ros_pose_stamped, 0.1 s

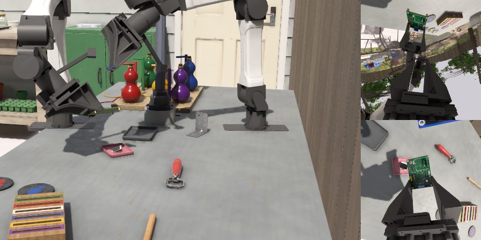R 347 -149 126, 6 64 -77, 74 49 47, 49. L 294 -103 227, 65 -59 -48, 76 48 43, 26. Camera 1512 46 424, -96 1 -27, 1 100 2
right_pose: {position: {x: 0.3473, y: -0.1491, z: 0.1264}, orientation: {x: -0.389, y: -0.856, z: -0.322, w: 0.109}}
right_gripper: {position: 0.0489}
left_pose: {position: {x: 0.2945, y: -0.1034, z: 0.2266}, orientation: {x: 0.507, y: 0.696, z: -0.057, w: 0.506}}
left_gripper: {position: 0.0260}

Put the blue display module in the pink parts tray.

right_pose: {position: {x: 0.3279, y: -0.1854, z: 0.1347}, orientation: {x: -0.415, y: -0.844, z: -0.326, w: 0.092}}
right_gripper: {position: 0.0389}
left_pose: {position: {x: 0.2930, y: -0.0932, z: 0.1991}, orientation: {x: 0.553, y: 0.686, z: -0.107, w: 0.460}}
left_gripper: {position: 0.0225}
